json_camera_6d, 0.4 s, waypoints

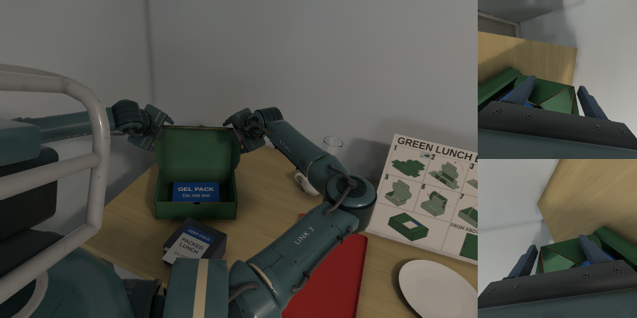R -15 -66 979, -41 13 90, 44 89 7, 81. L -225 -70 952, 15 13 98, 48 -87 4, 82. Base. Camera 719, 9 -80 -59
{"right": {"position": [-0.015, -0.066, 0.979], "rotation": [0.801, -0.427, 0.420, 0.441, 0.895, 0.069], "gripper": 0.081}, "left": {"position": [-0.225, -0.070, 0.952], "rotation": [-0.863, -0.466, 0.194, 0.482, -0.875, 0.044], "gripper": 0.082}, "base": [0.000, 0.000, 0.000]}

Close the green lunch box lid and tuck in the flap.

{"right": {"position": [-0.016, -0.066, 0.978], "rotation": [0.801, -0.420, 0.426, 0.436, 0.898, 0.066], "gripper": 0.081}, "left": {"position": [-0.224, -0.069, 0.951], "rotation": [-0.865, -0.461, 0.199, 0.478, -0.877, 0.043], "gripper": 0.081}, "base": [0.000, 0.000, 0.000]}
